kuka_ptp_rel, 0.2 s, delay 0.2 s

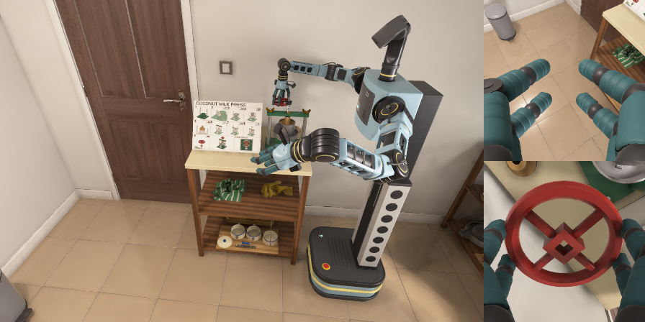R joints 55 71 -46 88 -102 100 134, 472 -456 243, 0 -1 -100, 54 84 -1, 99, tips 19 -58 132, 19 58 133, -19 57 133, -19 -58 133. L joints 49 69 -4 64 -83 86 -136, 551 534 438, 70 -44 -56, -53 -85 0, 25, tips 19 20 131, 19 -21 131, -19 -21 131, -19 20 131. Torso joints 813. Base. Camera 532 1228 907, 9 -82 -56, -99 -11 0

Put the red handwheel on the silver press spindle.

R: PTP_REL {A1 5.07, A2 -1.90, A3 -1.35, A4 0.26, A5 0.83, A6 3.76, A7 -6.97}
R: GRIP(84.6)
L: PTP_REL {A1 0.15, A2 -0.02, A3 -0.08, A4 -0.05, A5 -0.05, A6 0.05, A7 0.02}
L: GRIP(24.3)
